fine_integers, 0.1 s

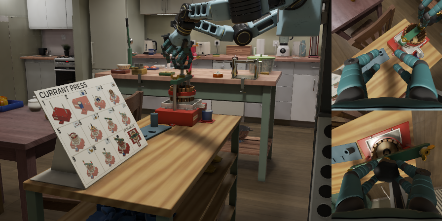R 562 -68 265, 0 1 -100, -30 -95 -1, 34, tips 19 -25 130, 19 25 130, -19 25 130, -19 -25 131. L 532 161 323, 48 -39 -79, -64 -77 -1, 31, tips 18 24 131, 19 -23 131, -19 -23 131, -19 23 131. Base. Camera 22 1575 424, 35 -91 -21, -93 -36 0
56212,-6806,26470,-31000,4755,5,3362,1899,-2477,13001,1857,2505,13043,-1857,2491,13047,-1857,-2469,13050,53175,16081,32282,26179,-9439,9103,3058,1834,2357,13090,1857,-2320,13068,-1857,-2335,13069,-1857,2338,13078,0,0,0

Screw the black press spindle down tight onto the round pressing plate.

56152,-6809,26569,-30889,5422,-8,1904,1819,-382,12291,1957,-725,11599,-1757,-775,11556,-1757,756,11603,53148,16105,32309,26176,-9424,9121,3043,1834,2360,13087,1857,-2329,13063,-1857,-2342,13065,-1857,2341,13073,10,-6,1
